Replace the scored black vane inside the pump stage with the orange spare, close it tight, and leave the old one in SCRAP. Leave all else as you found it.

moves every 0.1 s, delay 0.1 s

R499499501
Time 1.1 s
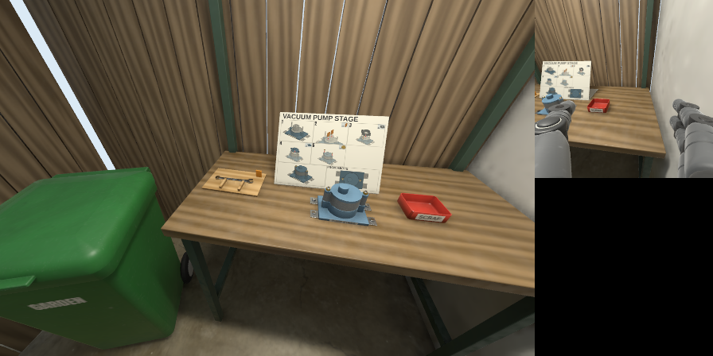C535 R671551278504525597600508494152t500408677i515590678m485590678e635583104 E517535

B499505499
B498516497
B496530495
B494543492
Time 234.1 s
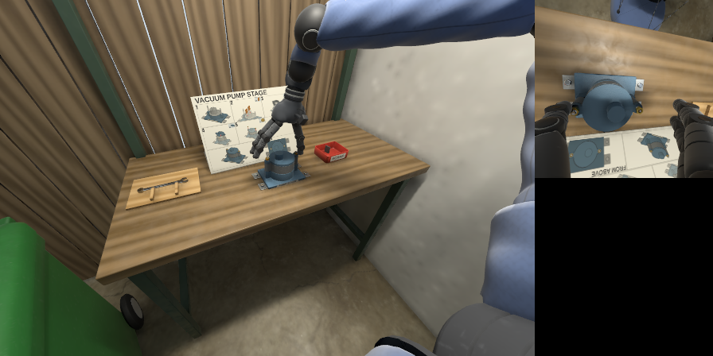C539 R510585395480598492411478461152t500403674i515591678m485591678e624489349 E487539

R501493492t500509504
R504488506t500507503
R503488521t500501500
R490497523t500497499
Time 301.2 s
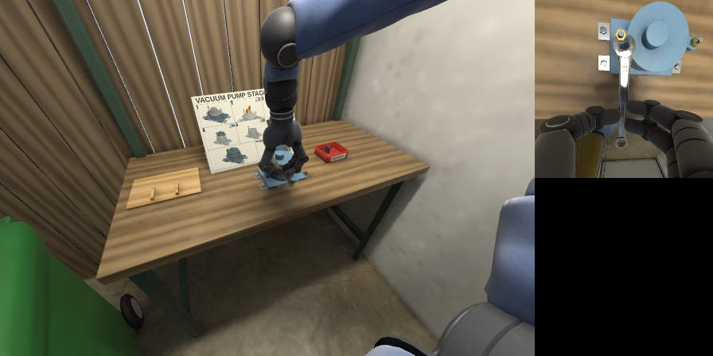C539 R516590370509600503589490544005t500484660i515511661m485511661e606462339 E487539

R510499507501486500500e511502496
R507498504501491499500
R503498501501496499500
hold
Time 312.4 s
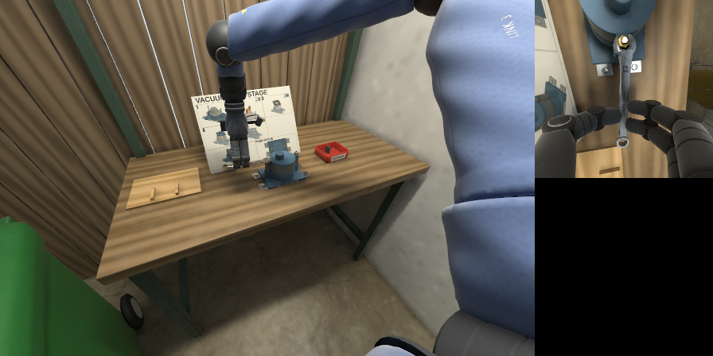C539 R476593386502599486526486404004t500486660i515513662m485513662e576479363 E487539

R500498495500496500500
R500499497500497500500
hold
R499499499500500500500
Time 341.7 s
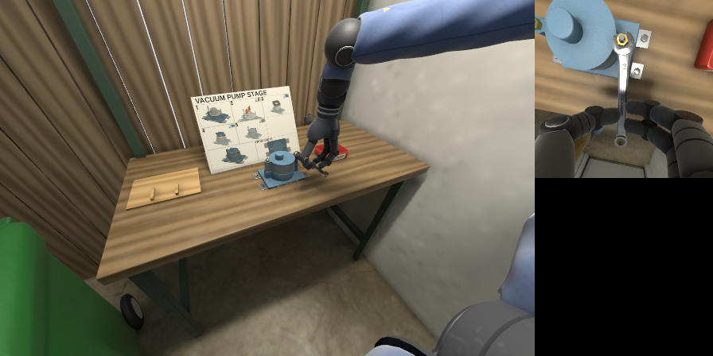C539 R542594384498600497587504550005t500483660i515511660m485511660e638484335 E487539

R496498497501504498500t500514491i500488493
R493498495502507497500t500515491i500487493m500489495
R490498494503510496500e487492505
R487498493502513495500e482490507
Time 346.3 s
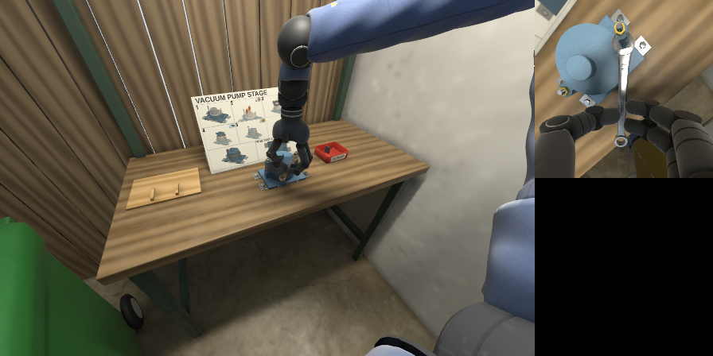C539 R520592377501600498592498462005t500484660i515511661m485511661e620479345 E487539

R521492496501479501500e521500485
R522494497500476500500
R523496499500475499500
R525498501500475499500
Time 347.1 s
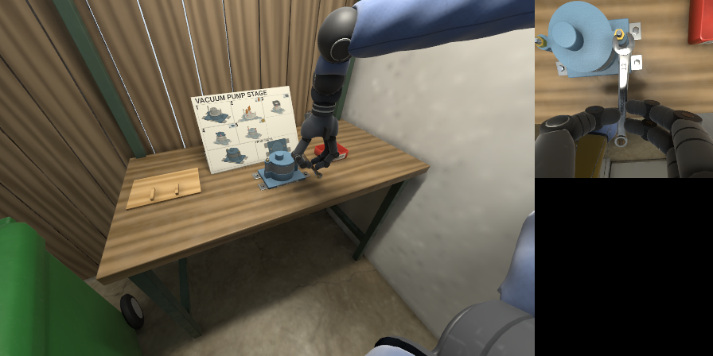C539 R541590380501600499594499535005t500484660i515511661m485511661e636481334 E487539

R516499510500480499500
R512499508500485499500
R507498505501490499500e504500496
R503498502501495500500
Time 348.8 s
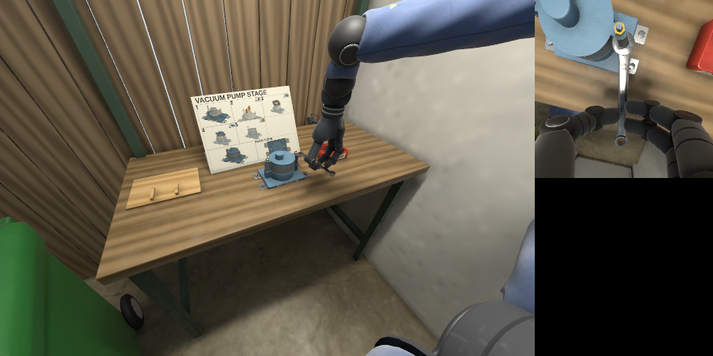C539 R547593383502600500582499558005t500484660i515511661m485511661e639483332 E487539

R499498499500500500500
hold
hold
R499499499
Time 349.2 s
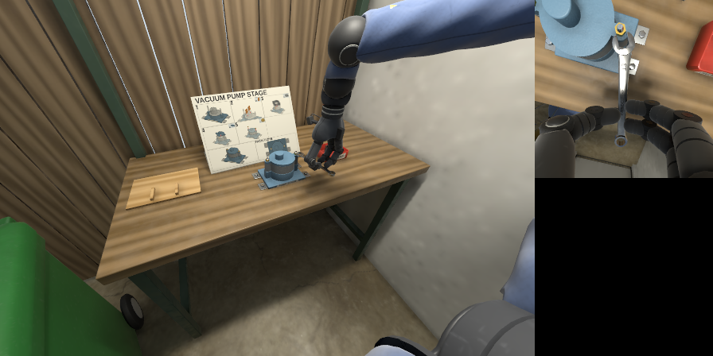C539 R547593383502600500581498558005t500484660i515511661m485511661e639483333 E487539

R498499499500501500500
R498499499
R498499499
hold
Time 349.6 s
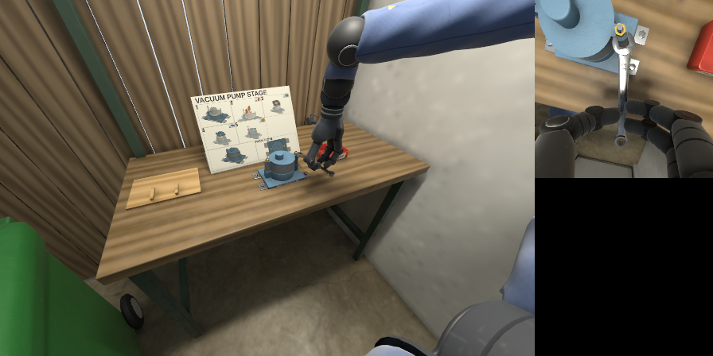C539 R546593383502600500582499557005t500484660i515511661m485511661e639483333 E487539

R499498500
hold
hold
Ri500490494m500492496
R498498499
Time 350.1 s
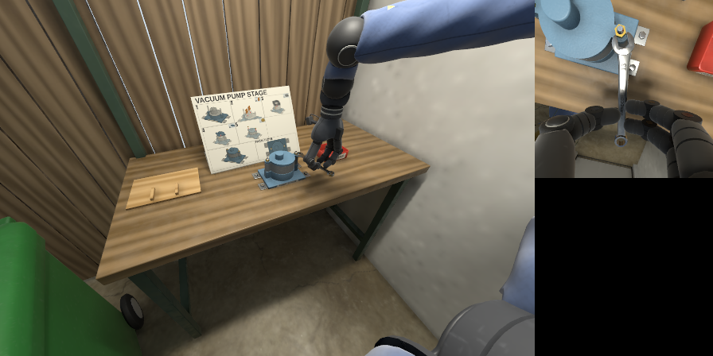C539 R546593384502600500582499557005t500484660i515511661m485511661e639483333 E487539

hold
R498498500
R497499501
R497499501
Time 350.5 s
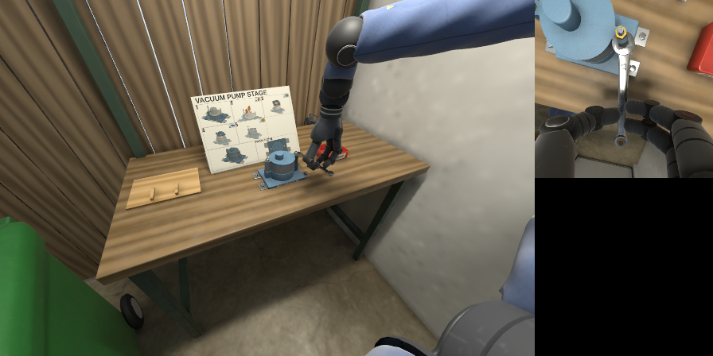C539 R546593384502600500582499557005t500484660i515511661m485511661e638483334 E487539

R497498501
R496498501
R496498501
R497498501
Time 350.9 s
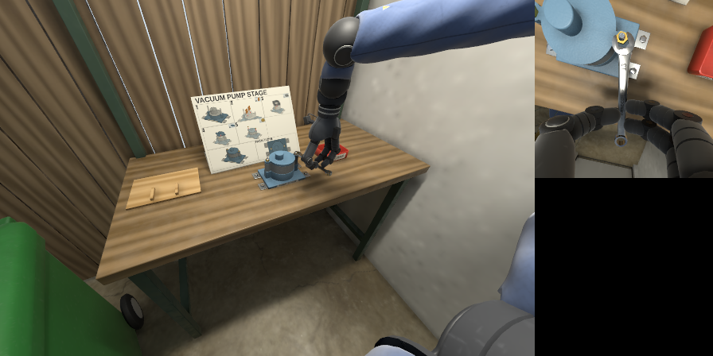C539 R544593385502600500582499557005t500484660i515511661m485511661e637483335 E487539

hold
hold
hold
R497499497500502499500t500514491i500488492m500489493
R494499495501505498500i500487492
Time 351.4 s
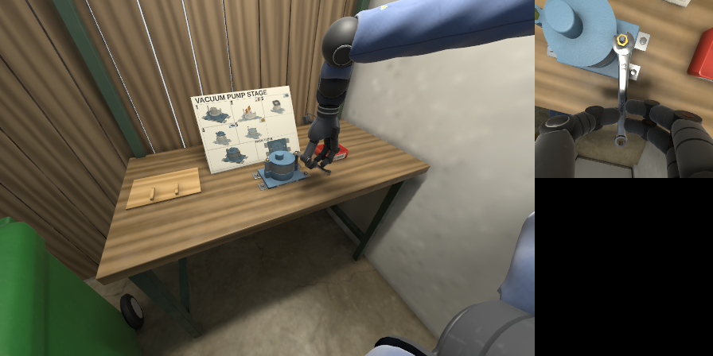C539 R544593385502600500582499557005t500484660i515511661m485511661e637482335 E487539

R492498494502508497500t500515491
R490498493502509496500t500515490e486491505
R488498492502511496500e483490507
R487497492502512496500e484493508
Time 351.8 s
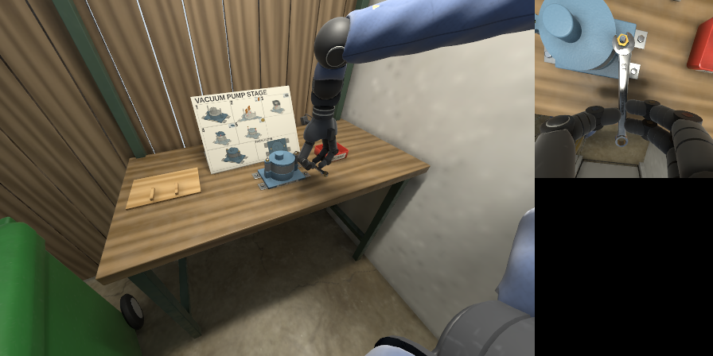C539 R541593383507600502588493547005t500485660i515511661m485512661e629478337 E487539

R487498492502512496500e483494508
R487499493501512497500i500485491m500487492e483495508
R487498494501511498500
R488498494500511499500
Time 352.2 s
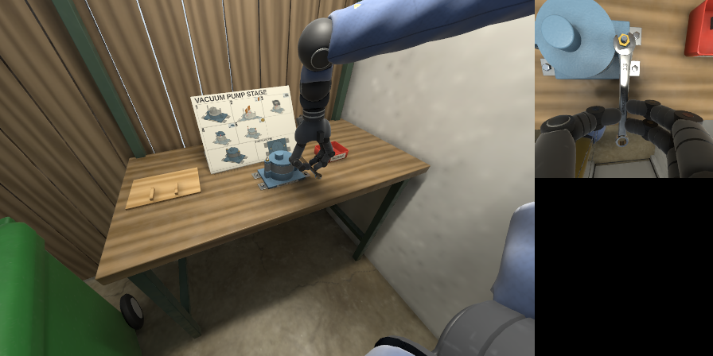C539 R537593381512599503594487532005t500485660i515512662m485512662e623475340 E487539

R489498495500510500500
R489498496500509500500
R490498496500508500500
R490498496500507500500
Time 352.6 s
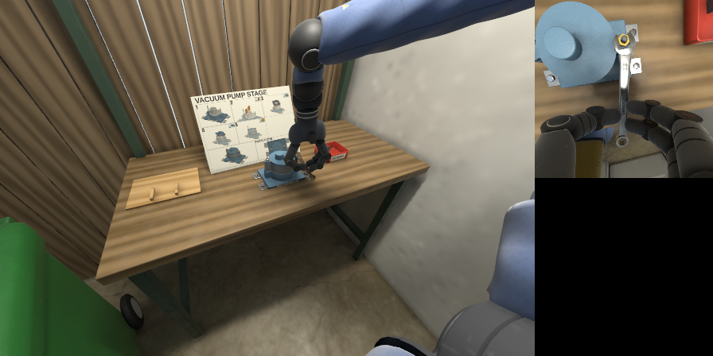C539 R533593380514599501598486516005t500485660i515512662m485512662e618475343 E487539

R491498497500507500500
R491498497500506500500
R492498497500505500500t500513491i500484490m500486491
R493498497500505501500
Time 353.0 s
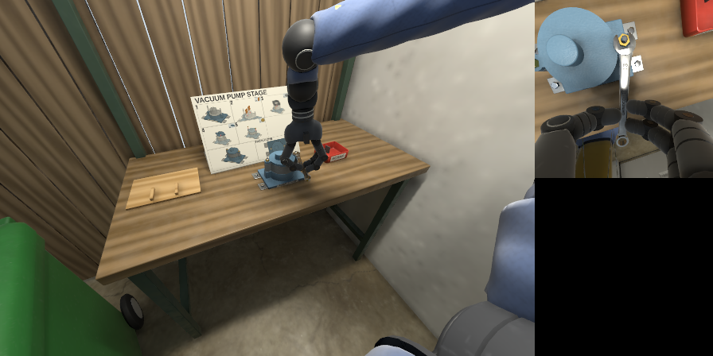C539 R531593380514599500599486507005t500485660i515512662m485512662e616475344 E487539

R494498498
R496498498500501500500
R496497498
hold
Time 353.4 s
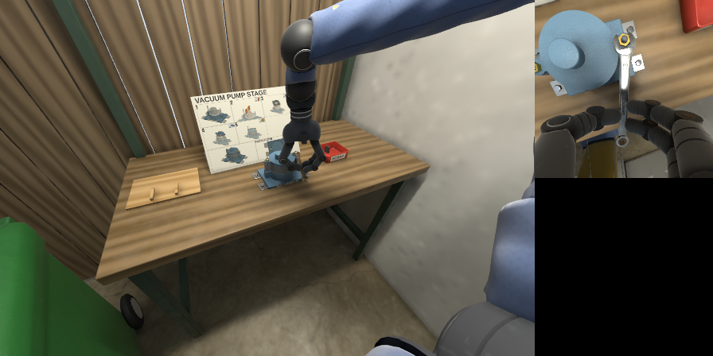C539 R530593380514599499599486504005t500485660i515512662m485512662e615475345 E487539

R496498498
R495498498500503500500
R493498498500504500500
R492498498500504500500
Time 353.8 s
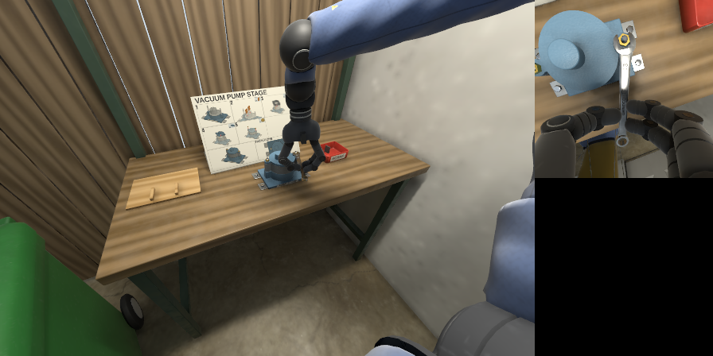C539 R529593380514599499599486501005t500485660i515512662m485513662e615475345 E487539

R492497498500505501500e497499501
R491497498500505501500e497499501
R492498498500504500500t500512492
R492498498500504500500e496498501
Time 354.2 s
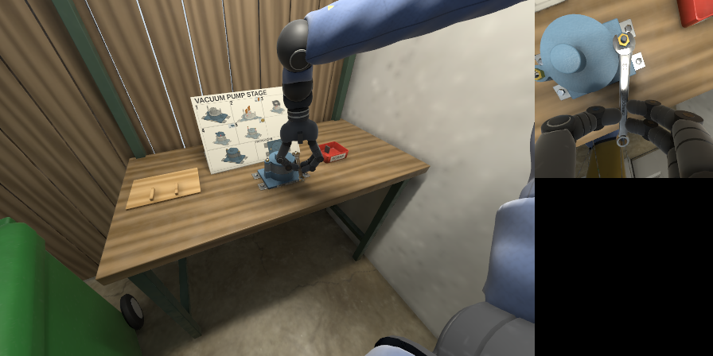C539 R528594380514599498599486495005t500486660i515512662m485513662e613474346 E487539

R492497498500504500500e494493498
R493497498500503500500e494493497
R493498498500503500500e495494498
R493498498501503501500e496496499
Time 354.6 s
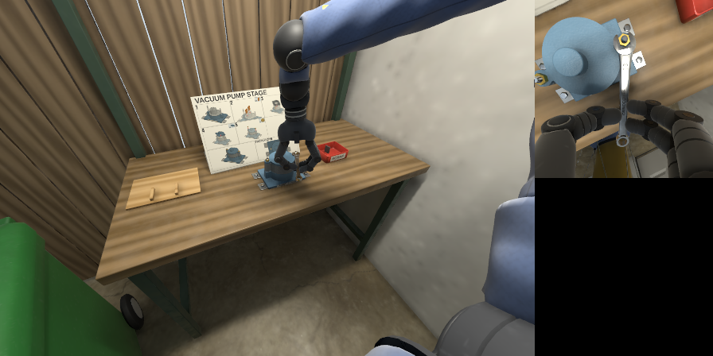C539 R526593380514599497598485490005t500486659i515512662m485513662e610470344 E487539

R493498498501503500500e498500501
R493498499500503500500e498502503
R493498499500503500500
R493497499500503501500
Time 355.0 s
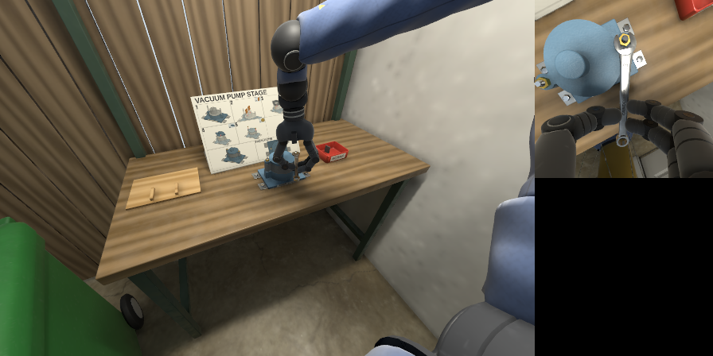C539 R525594380514599497598485485005t500486659i515512662m485513662e608470345 E487539

R493498499500503501500
R494498499500503500500
R493497499500503500500
R493498499500503500500
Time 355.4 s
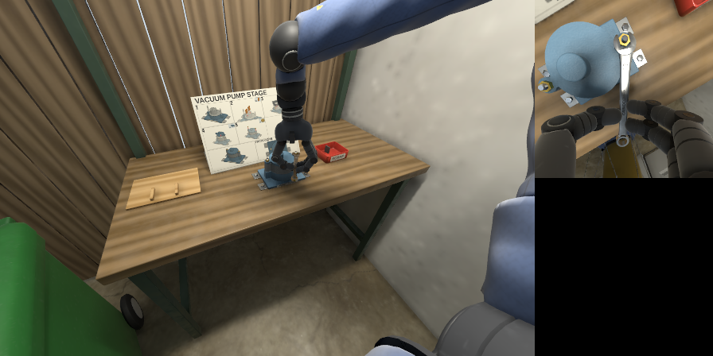C539 R524594380514599496597485481005t500486660i515512662m485513662e607470345 E487539

R493498499500503500500
R493497499500503500500
R493498499500503500500
R493498499500503501500
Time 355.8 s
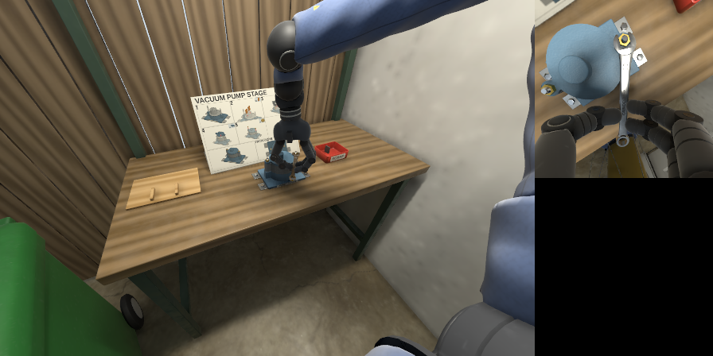C539 R523594380514599495596485477005t500486659i515512662m485513662e606470346 E487539

R492497499500503501500
R493497499500503500500t500511493i500483489m500484490
R492498500500503500500
R492498500501503500500
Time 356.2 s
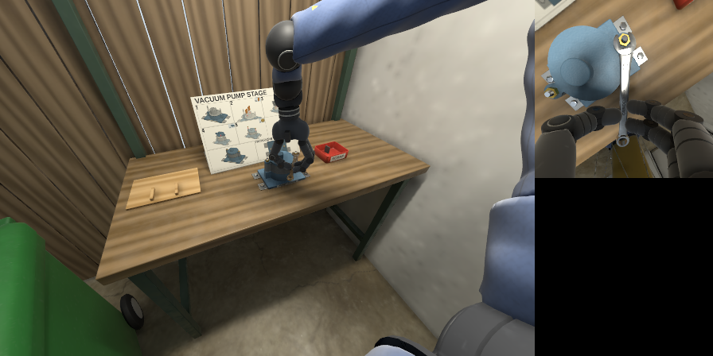C539 R522594380514599495595485473005t500486659i515512662m485513662e605471347 E487539

R493498500501504500500
R493497500500503500500
R493497500500503500500
R492498500500503500500
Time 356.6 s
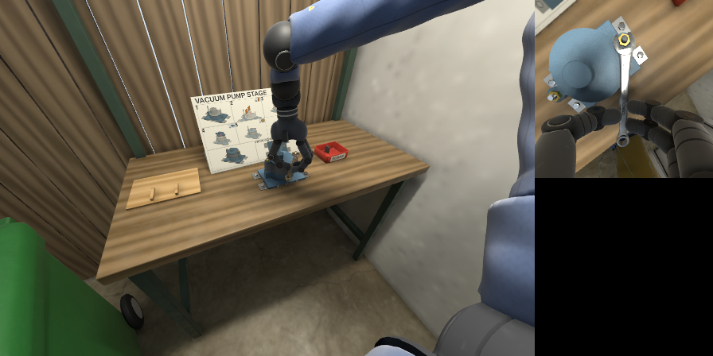C539 R521594381514599494594485468005t500486659i515513662m485513662e604471348 E487539

R492498500500503501500
R500498498500501500500t500513491i500485492m500486492
hold
R499498498
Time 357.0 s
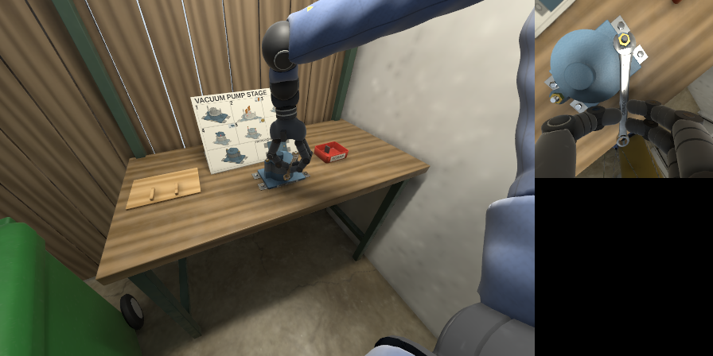C539 R521594381514599494593485467005t500485660i515512662m485513662e605471348 E487539

hold
hold
hold
R498498498500502501500
hold
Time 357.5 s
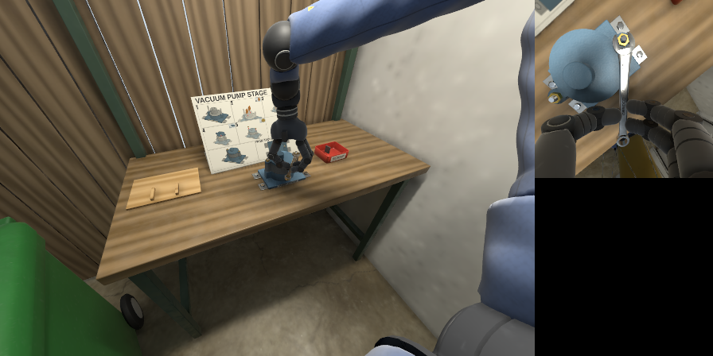C539 R521594381514599494593485466005t500485660i515512662m485513662e606472348 E487539

R500498497501500501500
R500498497501498500500
R502498497500497500500
R503498497500496500500
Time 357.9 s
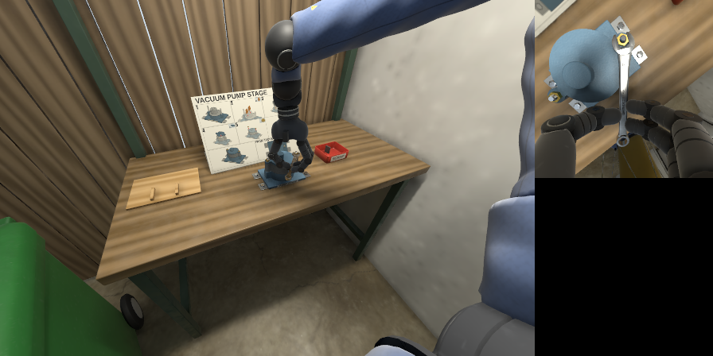C539 R521593380513599494594486468005t500485660i515512662m485513662e607472347 E487539

R504498497500495500500
R504498497500496500500
hold
hold
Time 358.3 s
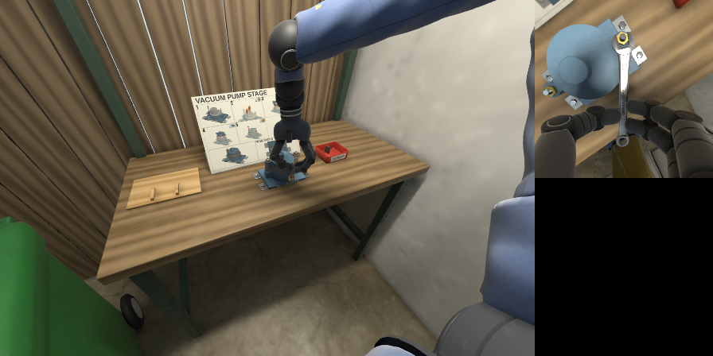C539 R523593380513599495595486474005t500485660i515512662m485513662e608472346 E487539

hold
R501499499502499507500t500512491i500488492m500488492
R503499498504498513500
R504498496503499510500t500511492i500489493m500490493
R501497495m500491495
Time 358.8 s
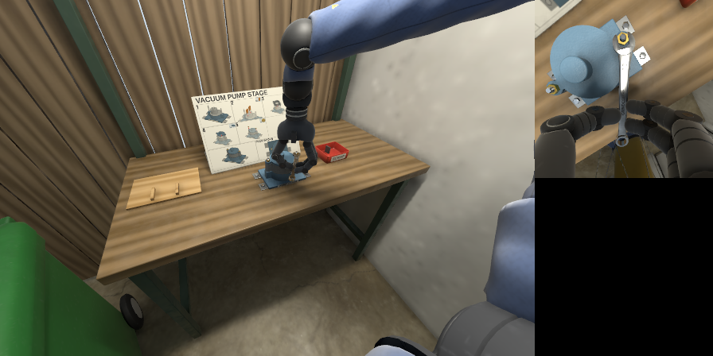C539 R524594379502600498597497476005t500484660i515511661m485512661e621477343 E487539

R497498494t500511492i500491495
R498498493t500511493
R500498492m500492496
R500498493i500491495
